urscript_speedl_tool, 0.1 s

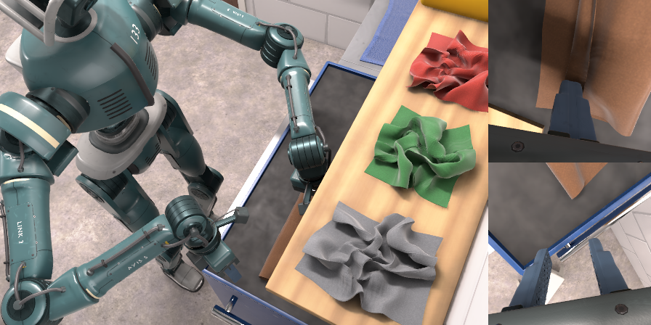R -143 942 298, 22 96 -15, 62 -25 -75, 41. L 76 997 454, 22 97 -12, -84 25 49, 0. Base. Camera 1417, -10 86 50, 99 12 0

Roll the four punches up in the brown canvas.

speedl(in_tool([0.000, 0.000, 0.000, 0.00, 0.00, 0.00]), a=5) # right
rq_move(161) # right
speedl(in_tool([0.000, 0.003, 0.013, 0.00, 0.00, 0.00]), a=5) # left
rq_move(255) # left
set_base([0.000, 0.000, 0.00])
